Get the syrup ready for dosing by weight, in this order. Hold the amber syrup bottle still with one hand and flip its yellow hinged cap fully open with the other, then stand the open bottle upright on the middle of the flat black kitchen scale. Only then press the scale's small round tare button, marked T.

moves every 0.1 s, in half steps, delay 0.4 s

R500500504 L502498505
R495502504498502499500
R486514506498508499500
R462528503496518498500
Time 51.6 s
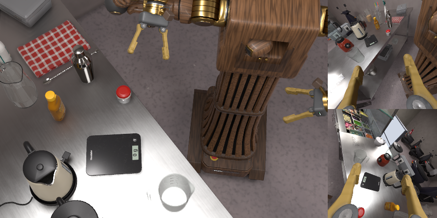C564 R485785432484548414407464497100e455814516 L600826410415551515520505598100e705769446

R431538498493530496500
R404548493491538495500e506536523
R386556490489544494500e509536531
R379568489488546496500e511536535
R378578491488548496500e511534531
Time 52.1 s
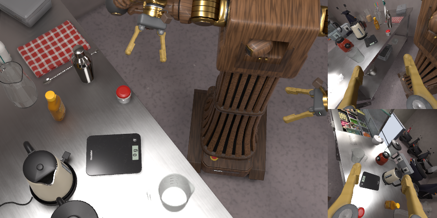C564 R478790432475546415406466508100e456818518 L600826410415551515520505598100e705768447

R386592495488548496500
R394602497488548496500
R406610503488548496500
R418616510488548496500
R434616520488548496500
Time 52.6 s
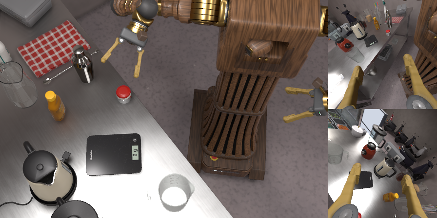C564 R456803429453542422412470537100e459831527 L600826410415551515520505598100e705769447

R445616528488548496500
R457610536487548495500
R465604542488548494500
R457598539488548494500
R441596530489548494500
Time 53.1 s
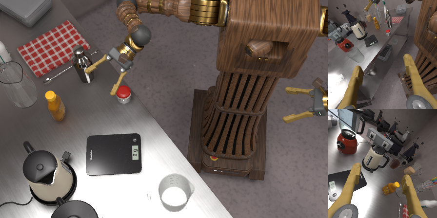C564 R439827430430538440430477567100e464837535 L600826410415551515520505598100e705769447

R426596520489548494500
R421598513489546494500
R418600514489544494500
R418604514490544493500
R418598519490544493500e451380369
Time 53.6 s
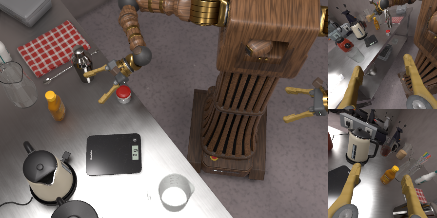C564 R427850436413537466459486590100e463837534 L600826410415551515520505598100e705769447

R416584524491544495500
R418570527490544497500
R429562524490544497500
R443554518488538496500
R462548512491530495500
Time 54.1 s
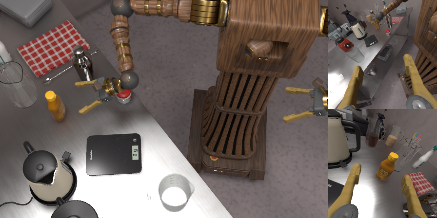C564 R412870437408538490486493599100e457826519 L600826410415551515520505598100e705768447

R479538510494520495500
hold
R497506510499506497500
hold
hold
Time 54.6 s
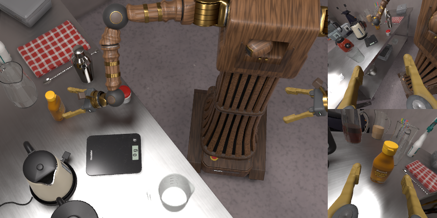C564 R400882439409539511512500599100e456808493 L600826410415551515520505598100e705768447

hold
R498494508
hold
R497492510
R498490512
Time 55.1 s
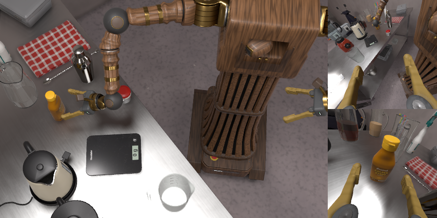C564 R400883440409540513514500599100e456808491 L600826410415551515520505598100e705768447

hold
hold
hold
hold
R491496509
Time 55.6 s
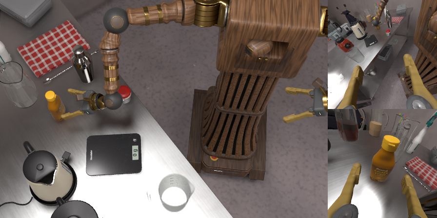C564 R399883440410541513514500599100e456808492 L600826410415551515520505598100e705768447

R481502510
R464510513
R450518515
R438522515500498500500
R438522515
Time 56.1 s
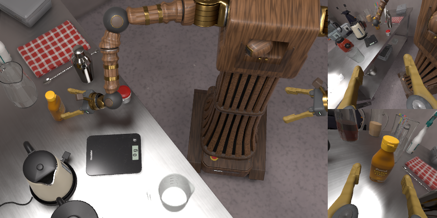C564 R398883440410541513514500599100e456808492 L600826410415551515520505598100e705768447

R448518514
R462512512
R479504510
hold
hold
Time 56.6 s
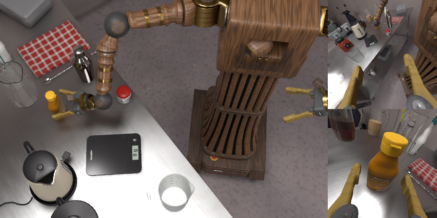C564 R387889442409540513514500599100e457811488 L600826410415551515520505598100e705768447

R501494507500500500460
R501494507500500500460
R501494507500500500460
R501492507500500500473
hold
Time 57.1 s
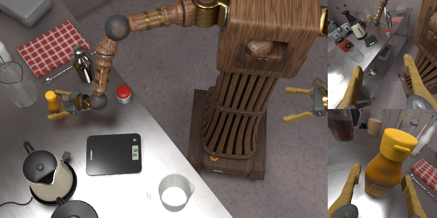C564 R384890442409541512513500599099e457812486 L600826410415551515520505598100e705768447

hold
hold
hold
hold
hold
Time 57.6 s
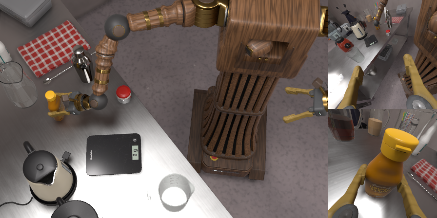C564 R384890442410541512513500599071e457812487 L600826410416551515520504598100e705768447

hold
hold
R502480505502496501500
R503466506502490501500
R512444502501480503500
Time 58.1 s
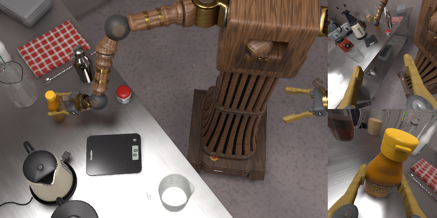C564 R384890442410541512513500599071e457812487 L600826410416551515520505598100e705768447

R526430498499472502500
R556430484499462502500 L502498505
R585440467500456500500
R610452453500450500500e503554576
R621456448498448499500e507548556
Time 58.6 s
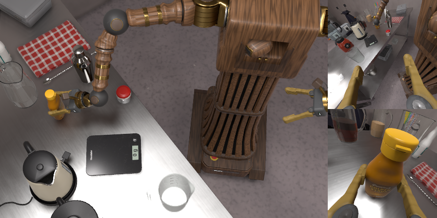C564 R386884441409541504504499600071e455810497 L600826410416551515520504598100e705768447

R625458450497446501500e508530533
R626460448497446501500e503504513
R628462445498446499500e498494495
R629462443500446500500 L501498503
R629464443501446498500 L489498499500496500500
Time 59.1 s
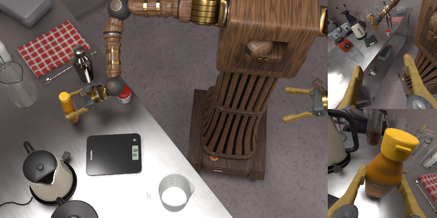C564 R406875431413541474471500596071e457828521 L599826410416551515520504598100e704768446

R630464445500446500500 L471496494499492502500
R630466445499448497500 L443492484499484502500
R630466445499448497500 L414490474498478504500
R630466445499446497500 L393488467498472504500
R629466447501446498500 L380486463499468506500
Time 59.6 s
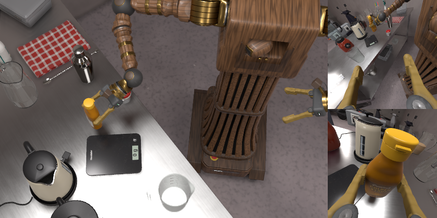C564 R434868418429540442436499577071e460832527 L597826409415551513518505598100e703768446

R629466447501446498500 L376484461499466506500
R629464447500448500500 L374484462499466506500
R628464449498448499500 L373484459499466506500
R627464451498448499500 L372486461499466506500
R626464453501448498500 L372486461498466508500
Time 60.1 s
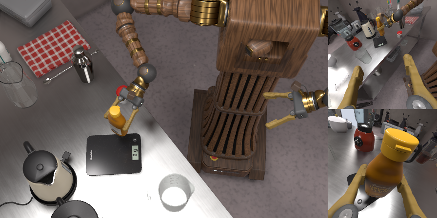C564 R457862407452541422415500552071e458829524 L577824402413549498500505600100e688764436

R628464453501448498500 L372488461498466508500
R628464453501448498500 L375494458498466508500
R629466452501448498500 L379500455497468505500
R625466454502448501500 L392510460497468505500e364532484
R620468456502452501500 L408518464497470505500e378538488
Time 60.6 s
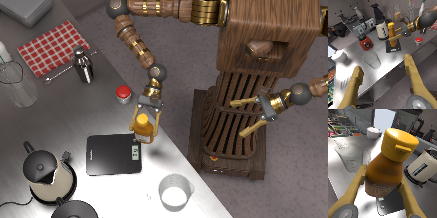C564 R483855395482540410402500519071e455818513 L551822393414546477477505597100e665763428

R596474466502460501500 L433520472499476506500
R571480476501472498500 L456516481500482504500
R541488490501482498500 L478510491
hold
hold
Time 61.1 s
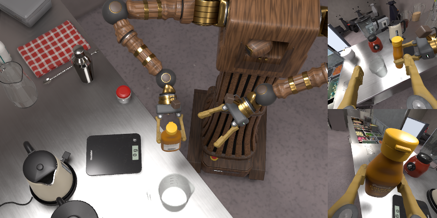C564 R508849385513541410401499485071e456801495 L529824384420543459457505590100e640766427

hold
hold
hold
hold
L502498505
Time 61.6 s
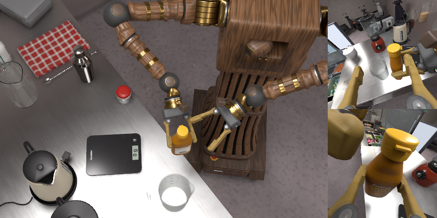C564 R513848383521541411403500477071e457798491 L526826382421543456453505588100e637768426

R496496507 L503498506
hold
hold
hold
L494502503
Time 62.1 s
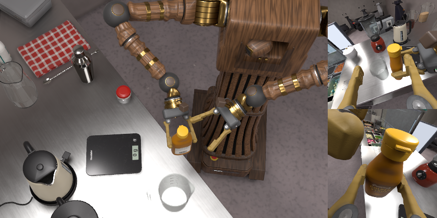C564 R513848383521541411403500477071e457798491 L526826382421543456453505588100e637768426

L485508499500498500500
L471516496
L460524490500496500500
L454526490
L456524489500496500500
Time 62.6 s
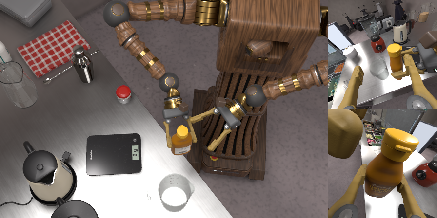C564 R513848383521541411403500477071e457799491 L526826382421543456453505588100e636768426

L468518492
L479510496
L491500500
L499490502
L503478504
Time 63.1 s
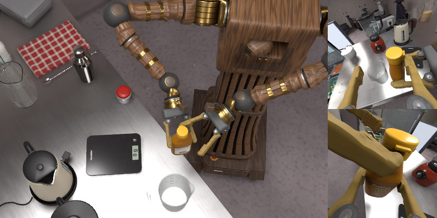C564 R513848383521541411403500477071e457799491 L517831379422543454451505587100e626773427

L503468504
L502458505
L503448504
L504438500
L509450491
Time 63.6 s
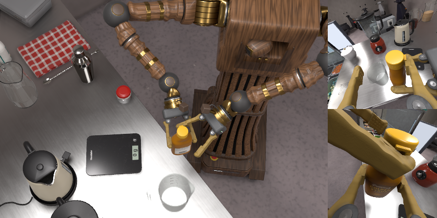C564 R513847383521541411403500477071e457798491 L516830379422543454451505587100e624772428

L512458477
L515466463
L517482455
L519494449
L519514449
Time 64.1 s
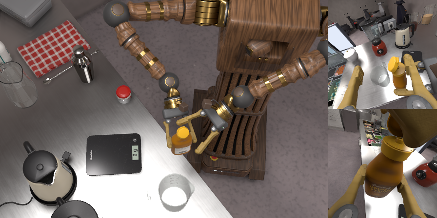C564 R513848383521541411403500477071e457799491 L516819377422543454451505587100e623764434

L519526456
L516530470
L513524484
L520504501
L528482512
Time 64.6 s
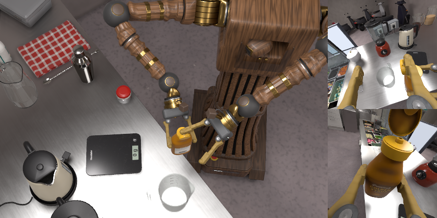C564 R513848383521541411403500477071e457799491 L518818366422543454451505587100e622766433

L535468520
L536462521
L527474518
hold
hold
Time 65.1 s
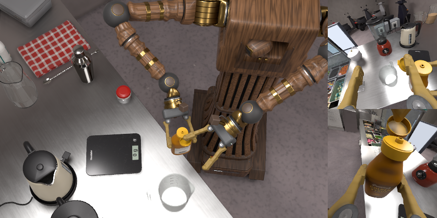C564 R513848383521541411403500477071e457799491 L522818365422543454451505587100e626766432

hold
R485500508 L513496509
R468506510 L523490516
R435518516500502500500 L543478527
R409526523497504501500 L558470537
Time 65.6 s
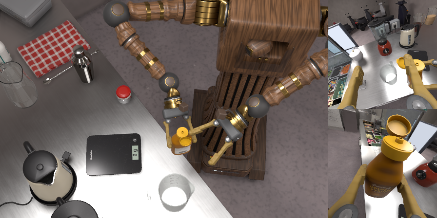C564 R513848383521541411403500477071e457799491 L525814366422543454451505587100e629762434

R384534528 L569464545
R376538530497504501500 L571462546500500500500
R372538530496504500500 L560468540
R372538530494506499500 L543478529
R371538532494504499500 L527488518
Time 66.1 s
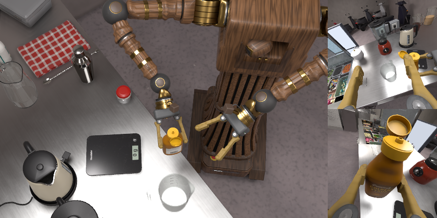C564 R501853385520540411402500478071e455806501 L533810371422542454451505587100e638757435

R371536537495500502500 L512496511
R372534542502498501500
R374534543504500500500e498484481 Le481516484
R374532543506502501500e498474465
R379534539e498476452 Le478518486
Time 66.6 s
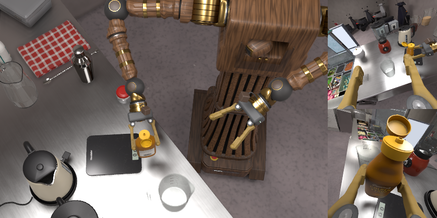C564 R476864386519536409402500480071e455818511 L541805376422542454451505587100e648752438

R391536532502502501500e498472429
R413544525502502501500e500474412
R443552515e501486406 Le480514487
R469548507
R490538506
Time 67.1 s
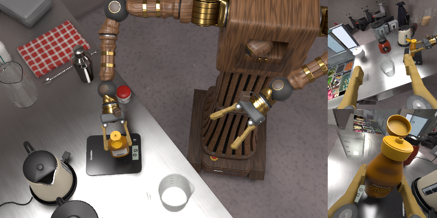C564 R451875391519539410402500479071e455817510 L541805376422543454451505587100e648752438

R499522506
R501508507
hold
hold
R499498506
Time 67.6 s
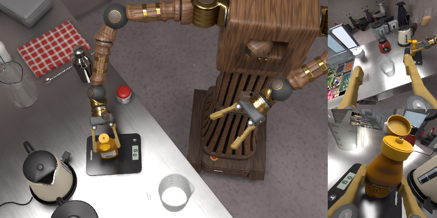C564 R443885392519539410402500480071e455816501 L541805376422543454451505587100e647752439

hold
hold
R499498506500500500529
hold
hold
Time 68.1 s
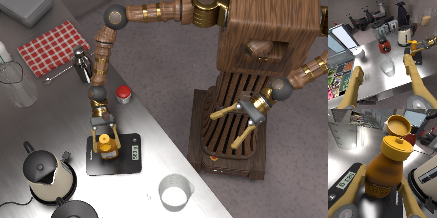C564 R443886392518539410402500480071e455816501 L541805376422543454451505587100e647752439

hold
hold
hold
R498496512503502499500
R495494522504502500500
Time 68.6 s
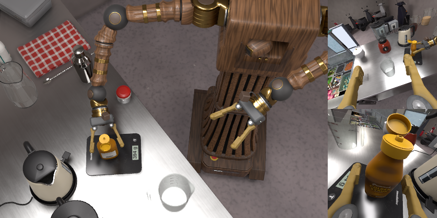C564 R443886392518539410402500480100e455816501 L541805376422543454451505587100e647752439

R490490545507506499500
R486486571511510501500
R495490588516514499500
R512496585519518498500
R525500569518518500460
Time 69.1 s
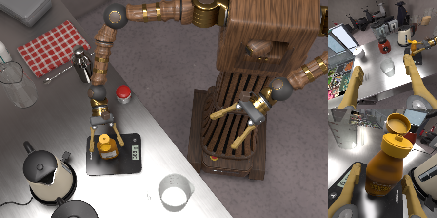C564 R443886394517541410402500481100e455816504 L541805376422543454451505587100e647752439

R533500544515514501460
R536502521511510501460
R537506508508508502460
R534506504506506501460
R532510508506506501460
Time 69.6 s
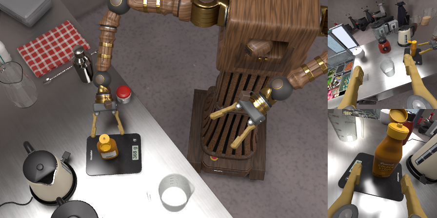C564 R445887409506552415400502493072e457820523 L541805376422543454451505587100e647752439

R534514509507506499472
R539518511509506500500
R542518510509506500500
R542518510509506500500
R542518510506506501500
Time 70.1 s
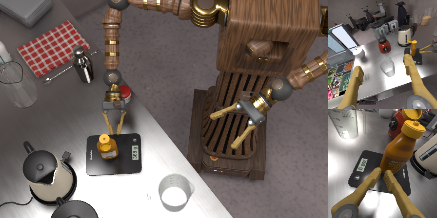C564 R452888410502556417400501498000e456815522 L541805376422543454451505587100e647752439

R549526510509510500500
R561536509511512501500
R556550504515516501500
R538558500515516501500
R518556496512512502500
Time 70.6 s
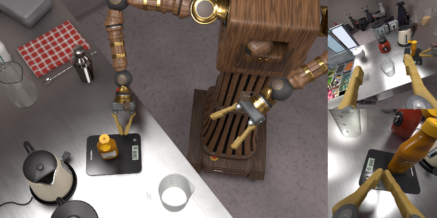C564 R460890410498560420400501503000e455812518 L541805376422543454451505587100e647752439

R505548498
R502536501
R500524504
R500508504
R499494506
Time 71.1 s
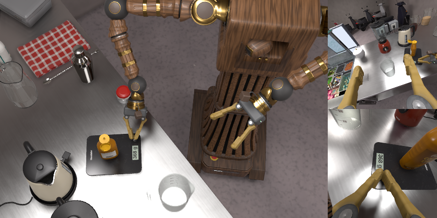C564 R467901408491568427401500512000e455817511 L541805376422543454451505587100e647752439

R500476509
R500452513498500499540
R503428529498500499540
R507414547498500499540e503458533 Le483516485
R509410561500500500540
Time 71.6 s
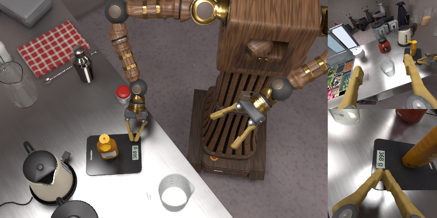C564 R467901408491568427401500513000e455818510 L541805376422543454451505587100e647752439

R509410565500500500540
R509422556500500500540
R507440544499500502534
R505464530
hold
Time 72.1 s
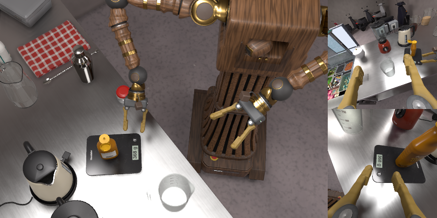C564 R468885416491568427401500513067e456806522 L541805376422543454451505587100e647752439

hold
hold
hold
hold
hold
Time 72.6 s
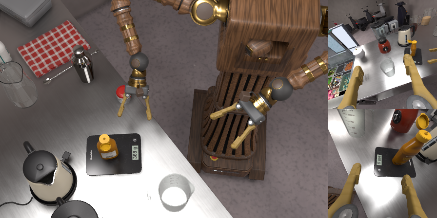C564 R469877422490568427401500513100e459799529 L541805376422543454451505587100e647752439

hold
R500504504
hold
hold
hold
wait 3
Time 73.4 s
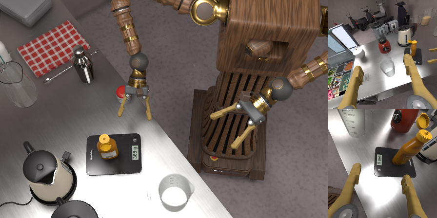C564 R469878422490568427401500513100e459800528 L541805376422543454451505587100e647752439

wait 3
R501508503500500500460
R500516496500500500460
R498530486500498500460
R497544476498498499460
R496554469498500499460
R496560464497500501460
R496562464499500502470
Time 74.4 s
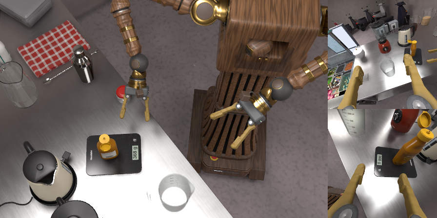C564 R469880420491568427401500512053e458801527 L541805376422543454451505587100e647752439

R496562464
R498558470
R499554477
R499546488
R499542497
